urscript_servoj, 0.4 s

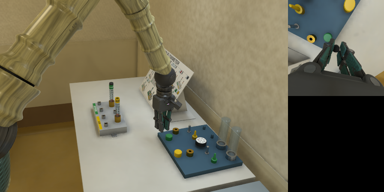R joints 135 2 -5 104 3 -30 100, 737 -279 99, 0 -1 -100, -95 31 0, 19. Torso joints 691. Base. Camera -102 -822 743, 71 54 -45, 62 -78 3
servoj([2.3475, 0.0322, -0.0831, 1.8221, 0.0609, -0.5260, 1.7530])
rq_move(212)
set_torso([0.691])
set_base([0.000, 0.000, 0.0000])

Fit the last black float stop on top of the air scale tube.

servoj([2.4277, -0.0776, -0.0098, 1.8587, 0.1159, -0.5745, 1.8334])
rq_move(222)
set_base([0.000, 0.000, -0.0002])
